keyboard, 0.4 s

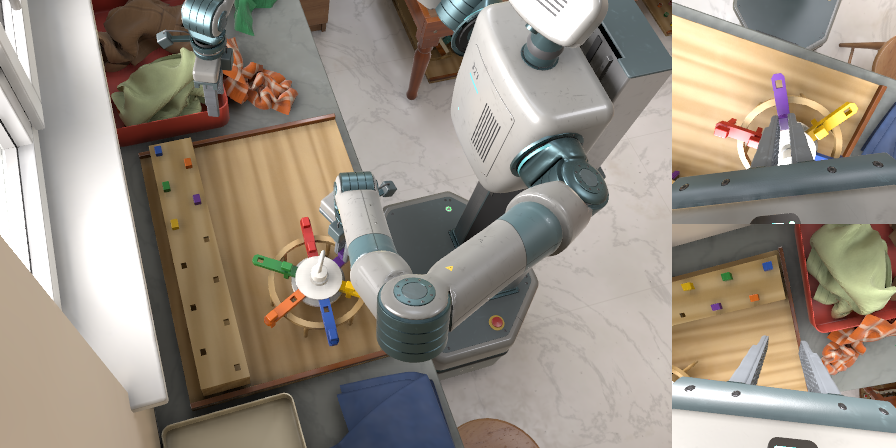R -175 1242 941, 0 100 0, 7 0 100, 52. L 116 1333 624, 0 100 0, 68 0 -74, 15. Base. Camera 1465, 7 89 46, 100 -7 0

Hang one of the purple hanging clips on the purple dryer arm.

L> f8 s1 x15
